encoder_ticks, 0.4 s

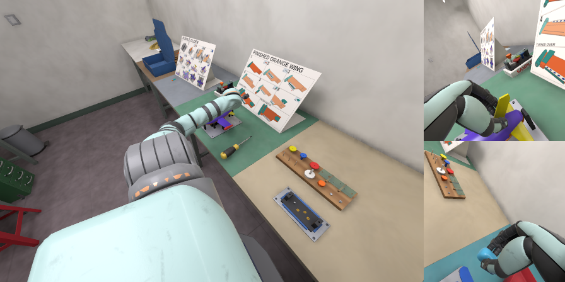R joints 51 66 -44 121 80 -76 56, 473 -184 962, 0 0 -100, 87 50 0, 13, tips 13 26 104, 18 51 105, 3 52 105. L joints 4 57 11 86 37 -97 128, 393 696 878, 27 23 -94, 18 -97 -18, 14, tips 13 -26 104, 18 -53 105, 4 -52 105. Torso joints 261. Base. Head 66 46. Camera 80 75 1386, 21 64 -74, 91 -41 -10
2627,2804,1546,3428,2957,1183,2683,13,13,26,104,18,51,105,3,52,105,2093,2692,2178,3026,2465,945,3503,14,13,-26,104,18,-53,105,4,-52,105,261,0,0,2048,2797,2567

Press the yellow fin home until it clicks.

2626,2804,1546,3429,2957,1184,2683,0,15,41,99,17,39,100,4,48,103,2204,2690,2142,2931,2523,792,3440,14,13,-26,104,18,-53,105,5,-52,105,261,0,0,2048,2796,2566
